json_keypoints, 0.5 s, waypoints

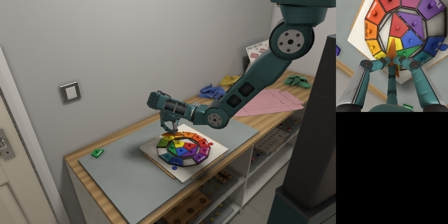R 487 167 123, 9 -17 -98, -42 89 -19, 8, tips 0 -12 152, 10 6 153, -11 6 152. Base. Camera -357 595 785, 78 -37 -51, -45 -89 -4
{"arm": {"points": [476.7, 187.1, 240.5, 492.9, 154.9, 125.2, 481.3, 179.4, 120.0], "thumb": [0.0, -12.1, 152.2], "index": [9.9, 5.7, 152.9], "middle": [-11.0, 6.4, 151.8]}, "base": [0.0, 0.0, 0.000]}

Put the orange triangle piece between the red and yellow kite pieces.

{"arm": {"points": [481.3, 116.3, 190.5, 485.0, 85.1, 74.3, 483.0, 104.7, 70.7], "thumb": [0.0, -2.9, 147.5], "index": [-2.7, -3.8, 144.3], "middle": [0.5, -1.6, 144.3]}, "base": [-0.3, 0.0, 0.001]}
